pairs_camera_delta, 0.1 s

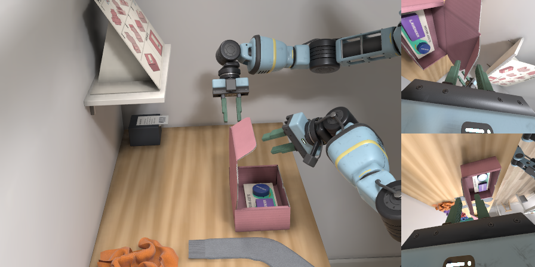R 98 -48 1738, 6 99 -16, 100 -6 0, 30. L 186 26 1477, -73 21 65, -56 -72 -40, 36. Base. Camera 1716, -5 -90 -44

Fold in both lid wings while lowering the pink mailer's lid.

R: position x=-6 y=+0 z=-1 rotation rx=+0.1 ry=-0.2 rz=+0.0 | L: position x=+3 y=+7 z=-28 rotation rx=+2.7 ry=+5.1 rz=-15.3 | base forward=+0 left=+0 turn_left=+0.0
